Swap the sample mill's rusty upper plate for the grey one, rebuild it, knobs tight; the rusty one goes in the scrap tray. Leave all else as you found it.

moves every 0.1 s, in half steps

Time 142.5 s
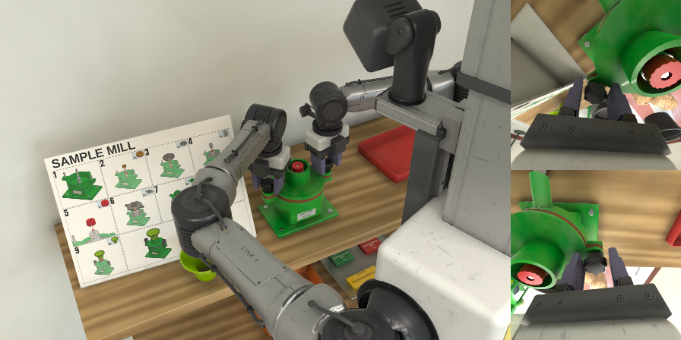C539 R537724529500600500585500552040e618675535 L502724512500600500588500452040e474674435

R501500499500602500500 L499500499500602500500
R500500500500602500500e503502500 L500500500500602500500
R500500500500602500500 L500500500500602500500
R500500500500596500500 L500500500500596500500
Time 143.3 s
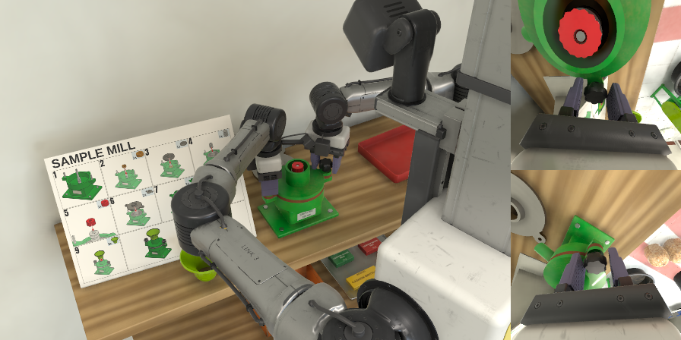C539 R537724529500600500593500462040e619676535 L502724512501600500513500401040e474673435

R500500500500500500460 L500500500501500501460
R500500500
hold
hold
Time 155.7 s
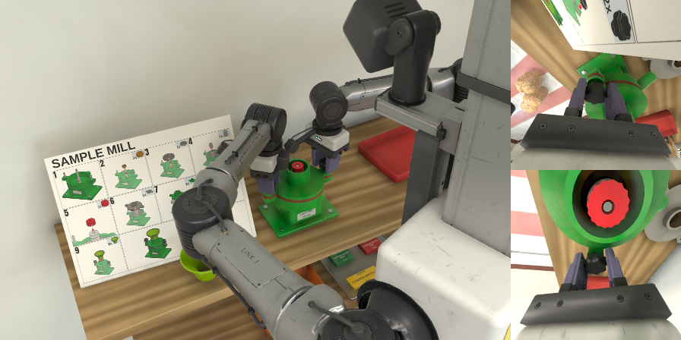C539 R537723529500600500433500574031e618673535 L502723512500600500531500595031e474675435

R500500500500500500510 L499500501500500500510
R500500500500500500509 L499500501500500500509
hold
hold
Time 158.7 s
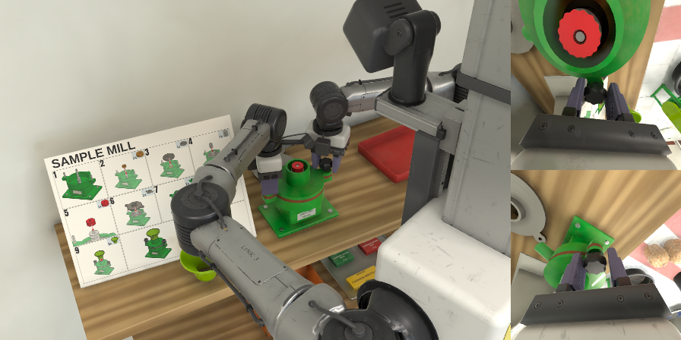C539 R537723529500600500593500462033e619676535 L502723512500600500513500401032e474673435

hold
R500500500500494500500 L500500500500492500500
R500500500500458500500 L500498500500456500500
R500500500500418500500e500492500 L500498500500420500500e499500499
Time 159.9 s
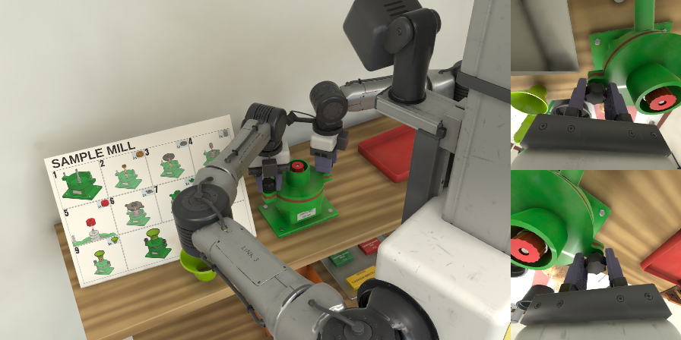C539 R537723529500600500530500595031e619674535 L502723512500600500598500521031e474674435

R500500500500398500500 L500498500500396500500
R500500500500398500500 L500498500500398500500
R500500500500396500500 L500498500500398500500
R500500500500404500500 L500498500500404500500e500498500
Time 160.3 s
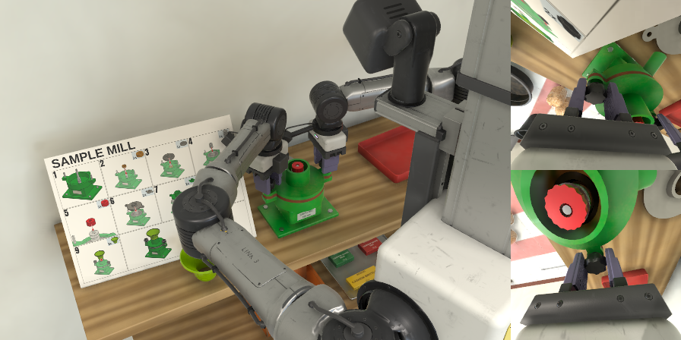C539 R537723529500600500455500589031e618673535 L502723512500600500555500583031e474675435

R500500500500440500500 L500500500500440500500
R500500500500478500500 L500500500500478500500
hold
hold
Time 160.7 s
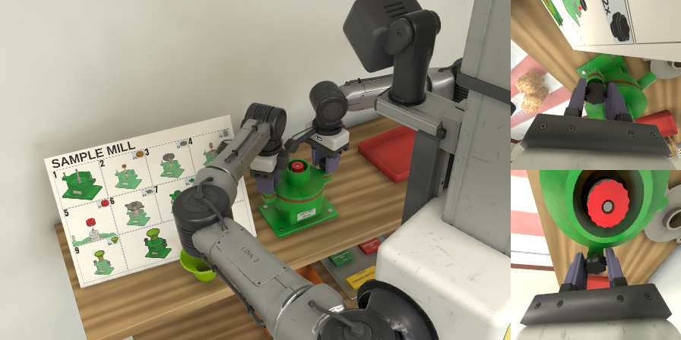C539 R537723529500600500433500574031e618673535 L502723512500600500531500595031e474675435

R500500500500500500510 L500500500500500500510
R500500500500500500509 L500500500500500500509
hold
hold
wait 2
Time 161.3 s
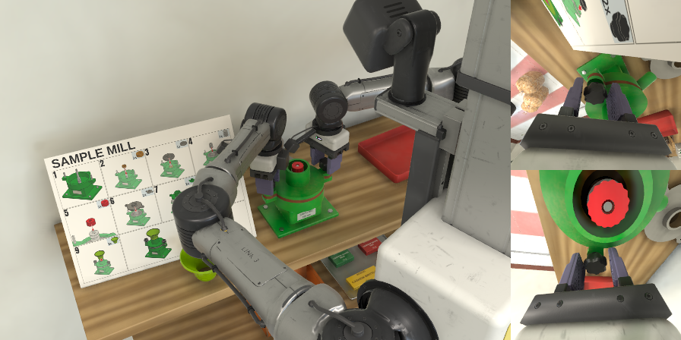C539 R537723529500600500433500574040e618673535 L502723512500600500531500595040e474675435

R500500500500508500500 L500500500500506500500
R500500500500542500500 L500500500500542500500
R500500500500580500500 L501500499500582500500
R500500500500600500500e500500500 L501500499500600500500
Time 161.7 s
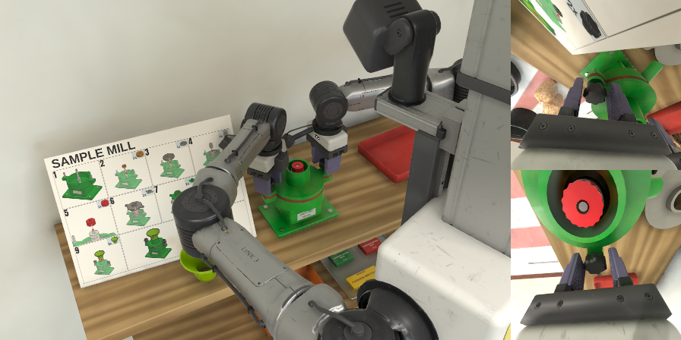C539 R537723529500600500458500591040e618673535 L502723512500600500559500581040e474675435

R501500499500602500500 L500500500500602500500
R501500501500602500500 L500498500500602500500
R501502501500604500500e500502500 L500500500500602500500e499494499
R500500500500604500500 L500500500500604500500
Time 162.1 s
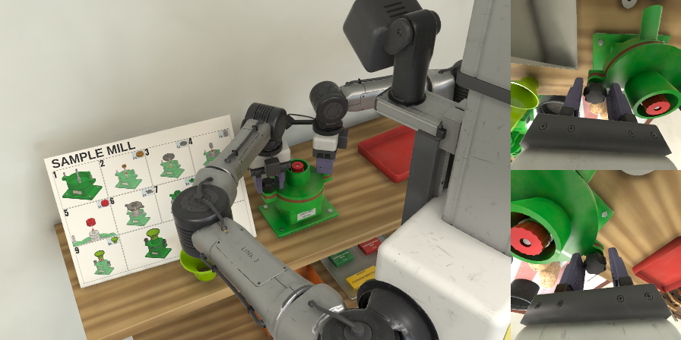C539 R537723529500600500534500594040e618674535 L502723512500600500598500518040e474674435

R501498499500602500500 L499500499500604500500
R501500499500602500500 L499500499500602500500e497496497
R500500500500604500500 L500500500500602500500
R500500500500602500500e500500500 L500500500500602500500
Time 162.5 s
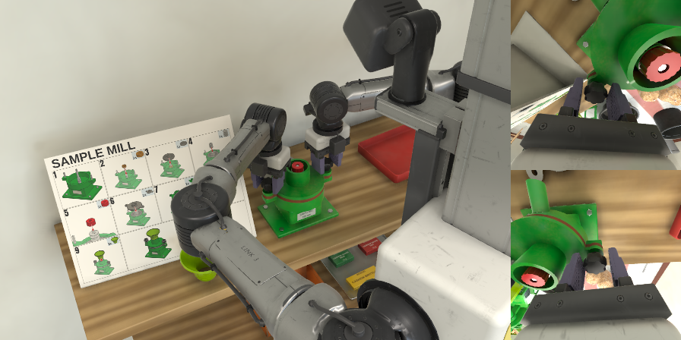C539 R537723529500600500590500544040e619675535 L502723512500600500583500444040e474673435

R500500500500602500500 L500500500500602500500
R501500499500604500500 L500500500500604500500e499492499
R500500497500596500500 L500500500500596500500
R500500500500560500500 L500498500500560500500
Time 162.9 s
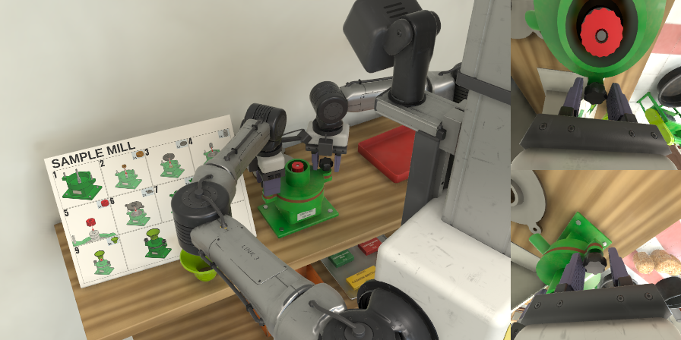C539 R537723529501600500596499471040e619676535 L502723512500600500523500403040e474673435

hold
L500500500
L500500500500500500500
hold
R500500500500500500460 L499500499500500500460
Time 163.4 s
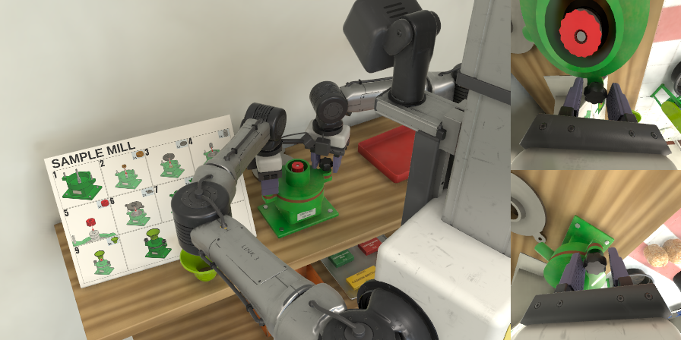C539 R537723529501600500593499463040e619676535 L502723512500600500513500401040e474673435

hold
hold
hold
hold
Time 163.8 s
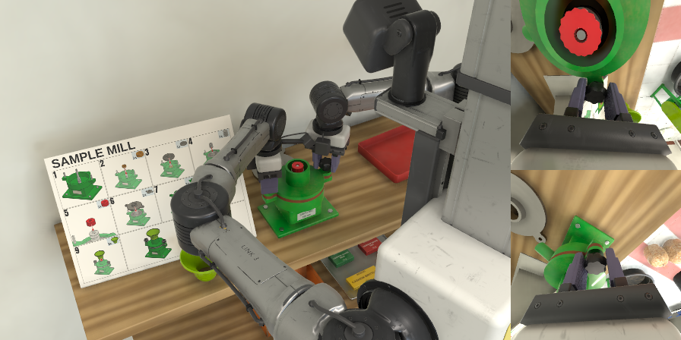C539 R537723529501600500593500462032e619676535 L502723512500600500513500401031e474673435

hold
R500500500500494500500 L500500500500492500500
R500500500500458500500e501490501 L500500500500458500500
R500500500500418500500 L500500500500420500500
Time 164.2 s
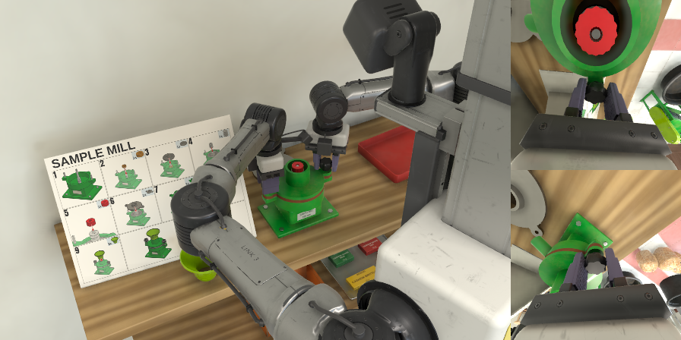C539 R537723529500600500599500483031e619675535 L502723512500600500534500406031e474673435

R500500500500400500500 L501500501500400500500e503502503
R500500500499398501500 L501500501500396500500
R500500500499398501500 L501500501500396500500
R500500500500396500500 L501500501500398500500e501498501
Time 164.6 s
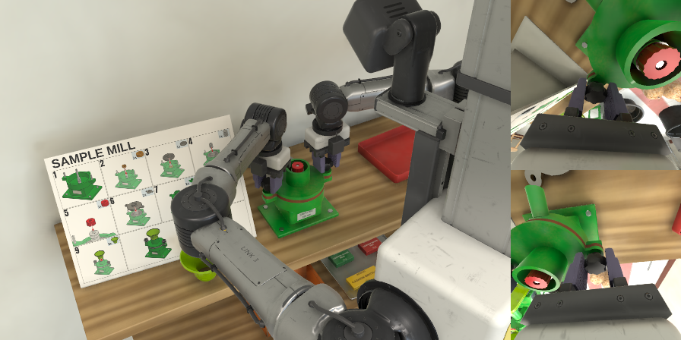C539 R537723529500600500583500556031e619674535 L502723512500600500590500456031e474674435

R500500500500396500500 L501500501500398500500
R500500500499398501500 L500500500500396500500
R500500500500398500500e500496500 L499500501500396500500
R500500500500396500500 L499500501500398500500
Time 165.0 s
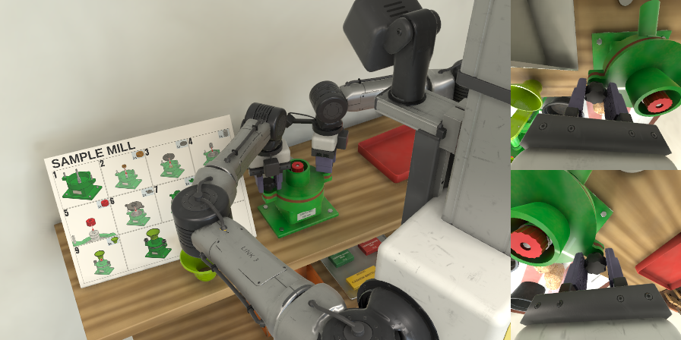C539 R537723529500600500520500598031e618674535 L502723512500600500595500531031e474674435

R500500500499396499500 L499500501500398500500e500500500
R500500500499398499500e501492501 L499500501500398500500
R501500499500398500500 L499500501500396500500
R500500500500404500500 L499500501500404500500
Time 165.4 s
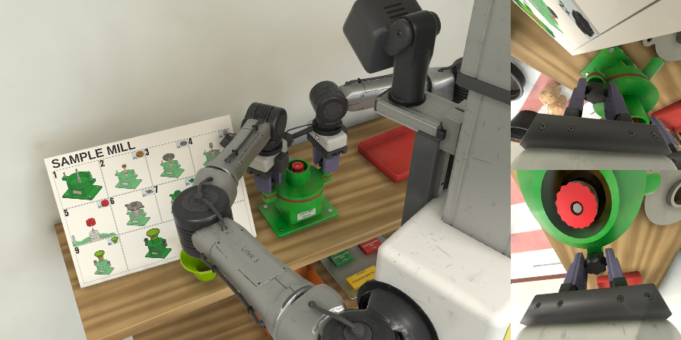C539 R537723529500600500447500585031e618673535 L502723512500600500547500588031e474674435

R500500500499440499500 L499500501500440500500
R500500500500478500500 L499500501500478500500
hold
hold
R501500501499500499510 L500500500500500500510
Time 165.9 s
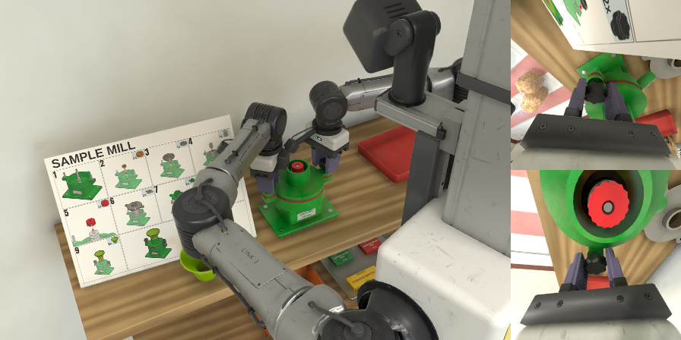C539 R537723529500600500433500574031e618673535 L502723512500600500531500595031e474675435

R501500501499500499509 L499500501500500500509
hold
L500500500
R500500500
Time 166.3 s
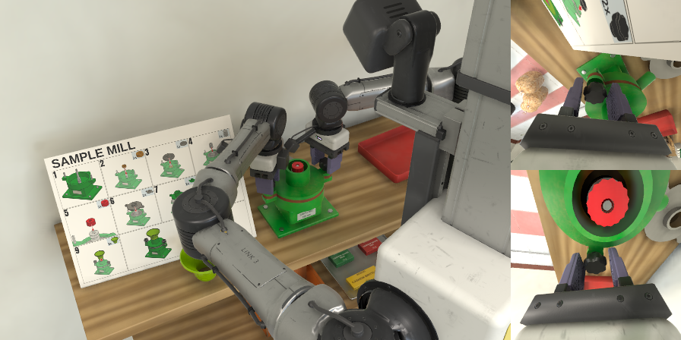C539 R537723529500600500433500574040e618673535 L502723512500600500531500595040e474675435

hold
R499500499500508500500 L499500499500508500500
R500500500500542500500 L500500500500542500500e499492499
R500500500500580500500 L500500500500580500500
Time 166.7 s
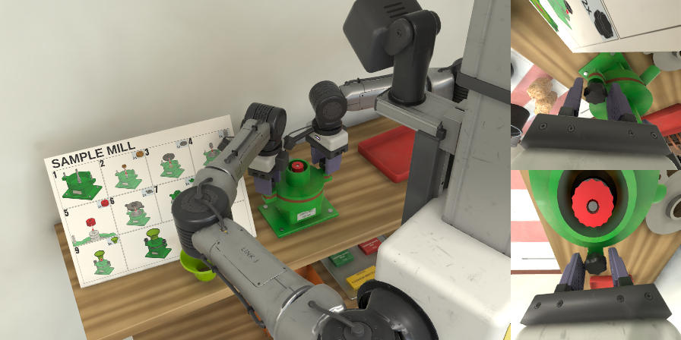C539 R537723529500600500443500582040e618673535 L502723512500600500543500590040e474675435

R501500501500600500500 L500500500500600500500
R503500500500604500500e503498500 L501502499500604500500
R501500499500604500500 L501500499500604500500
R500500500500602500500 L500498500500602500500e499494499
